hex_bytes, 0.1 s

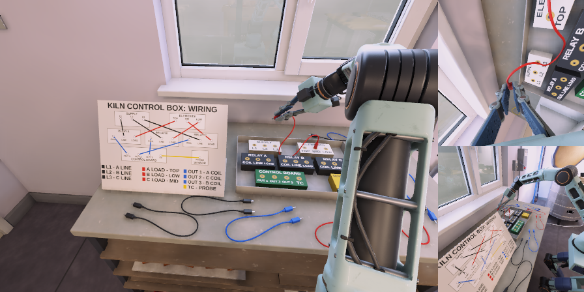R 231 421 696, -46 76 47, 15 58 -80, 11. Base. Camera 588, 0 63 77, 100 0 0

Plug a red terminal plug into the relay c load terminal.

88789774E7F3830674FFF800800800
